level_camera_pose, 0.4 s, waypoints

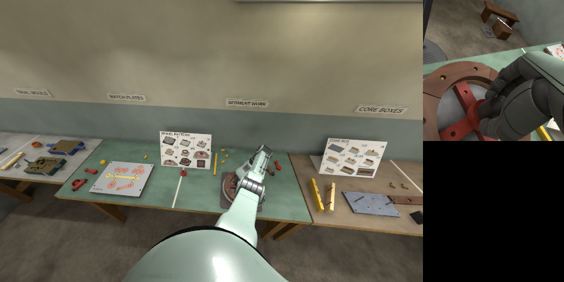R 202 853 460, -1 100 0, -90 -1 -44, 30, tips 19 31 149, 30 80 150, 8 80 150, -14 48 80. Base. Head -9 45. Camera 955, 0 71 71, 100 0 0
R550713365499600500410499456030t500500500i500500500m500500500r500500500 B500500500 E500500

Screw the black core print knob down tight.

R550713365499600500402499482013t502517496i499494499m499492497r500500496
